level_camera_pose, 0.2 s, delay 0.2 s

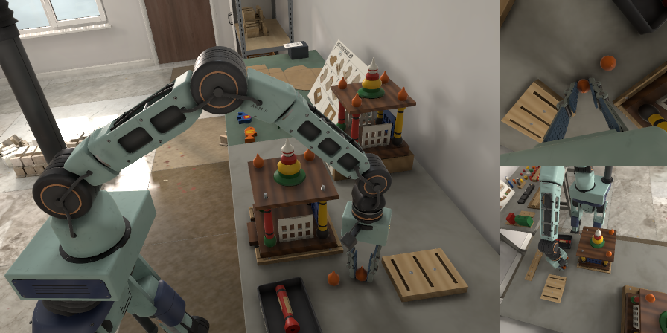R 193 738 619, 0 100 0, -91 0 41, 27. Base. Camera 765, -6 55 83, 99 10 0
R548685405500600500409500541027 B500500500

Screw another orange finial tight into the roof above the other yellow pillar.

R548680405500600500406500535017
